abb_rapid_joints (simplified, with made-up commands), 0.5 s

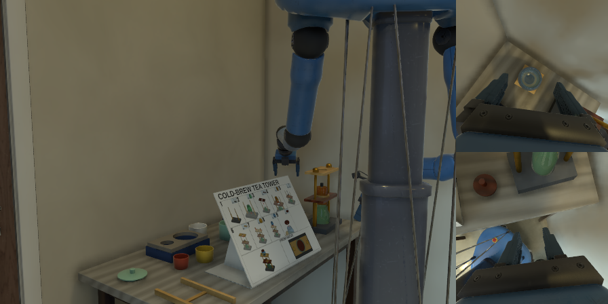R joints -36 -19 102 0 -57 160, 348 -21 107, 36 26 -89, 80 -58 16, 44. L joints 6 26 68 8 -65 164, 697 251 214, 49 -8 -87, -15 -99 0, 94. Torso joints 831. Base. Camera -1254 347 531, 99 9 -11, 9 -100 0
T_ROB_R: MoveAbsJ [-36.0,-18.5,102.0,-0.1,-56.7,159.9], v10, fine, tool0;
T_ROB_R: g_MoveTo 43.7;
T_ROB_L: MoveAbsJ [5.9,25.8,67.8,8.0,-64.8,164.1], v10, fine, tool0;
T_ROB_L: g_MoveTo 94.0;
Set_torso [831.3];
Set_base [0.0,0.0,0.0];

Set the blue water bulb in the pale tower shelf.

T_ROB_R: MoveAbsJ [-36.0,-18.6,102.2,-0.1,-56.8,159.9], v150, fine, tool0;
T_ROB_L: MoveAbsJ [5.9,25.8,67.9,8.0,-64.9,164.1], v150, fine, tool0;
Set_torso [778.8];
Set_base [-0.1,0.0,0.0];
